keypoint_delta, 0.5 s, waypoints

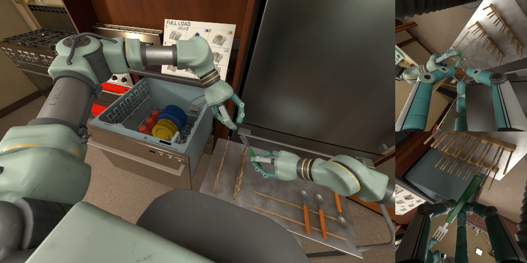R 214 486 288, -55 64 54, -65 8 -76, 9, tips 0 -19 146, 7 6 144, -7 6 144. L 120 357 358, 51 78 -37, -61 63 48, 26, tips 0 21 146, 18 -11 147, -18 -10 147. Base. Head 20 48. Camera 919, 0 74 67, 100 0 0

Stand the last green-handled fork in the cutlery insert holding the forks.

R500500500495501493506499507t500512495i496491496m504492497 L511510492501501501508494501t500500500i500500500m500500500 B500500500
